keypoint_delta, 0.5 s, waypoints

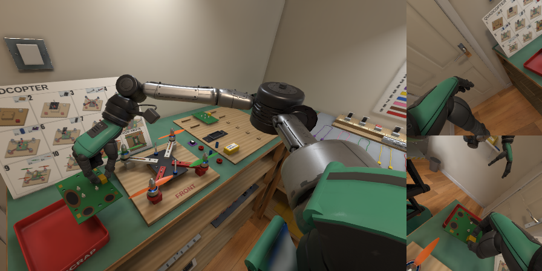R -214 321 293, -2 100 -5, -65 -5 -76, 1, tips 15 36 124, 16 58 126, 6 44 64, -10 42 56, -22 41 51. L -464 218 -37, -1 100 0, 71 1 -71, 96, tips 15 12 123, 21 -106 124, 4 -106 125, -13 -107 122, -28 -104 102. Base. Head -46 26. Camera 1304, 5 52 85, 99 -10 0

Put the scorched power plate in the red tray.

R456547447494500492501500499t503513496i502486495m500501499r500500500l500501500 L500500500 B500500500 E501500
